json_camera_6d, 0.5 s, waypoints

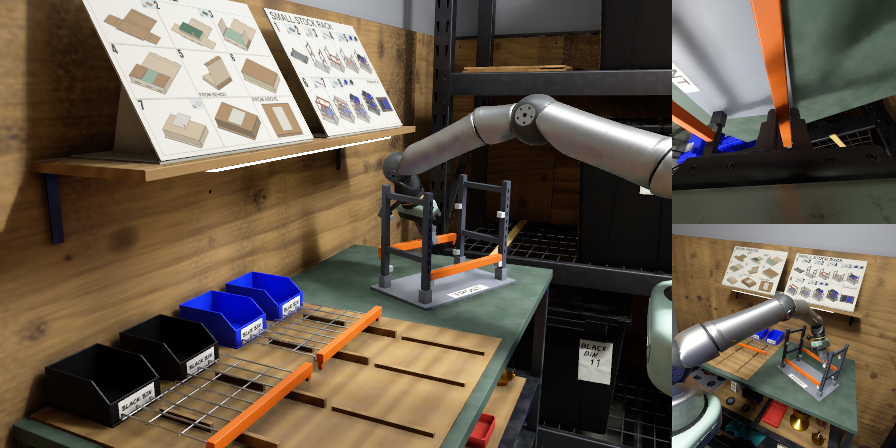R 245 37 1527, 42 78 47, -56 -18 81, 13. Base. Camera 1319, 0 -97 -22
{"arm": {"position": [0.245, 0.037, 1.527], "rotation": [-0.715, 0.600, -0.358, -0.558, -0.182, 0.810], "gripper": 0.013}, "base": [0.000, 0.000, 0.000]}

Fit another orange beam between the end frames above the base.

{"arm": {"position": [0.254, 0.042, 1.522], "rotation": [-0.709, 0.603, -0.366, -0.568, -0.182, 0.803], "gripper": 0.000}, "base": [0.000, 0.000, 0.000]}
